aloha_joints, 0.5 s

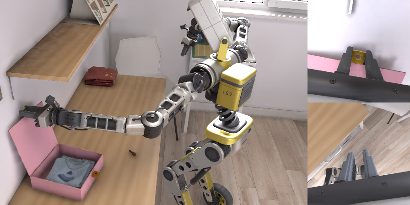R joints 125 66 -108 126 -85 83 -124, 394 -248 251, 30 2 -95, 6 -100 0, 18. L joints 149 103 -138 63 137 -13 -61, 446 783 296, 91 41 -5, 41 -91 0, 26. Torso joints 339. Base. Camera -556 1300 1002, 51 -68 -53, -78 -63 6
[2.596, 1.805, -2.412, 1.096, 2.384, -0.232, -1.069, 0.24, 2.175, 1.157, -1.880, 2.205, -1.481, 1.457, -2.171, 0.17, 0.339, 0.000, 0.000, 0.000]

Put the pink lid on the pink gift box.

[2.170, 1.889, -2.017, 1.279, 2.176, -0.218, -0.814, 0.23, 2.175, 1.156, -1.880, 2.205, -1.481, 1.457, -2.171, 0.17, 0.339, 0.000, 0.000, 0.000]
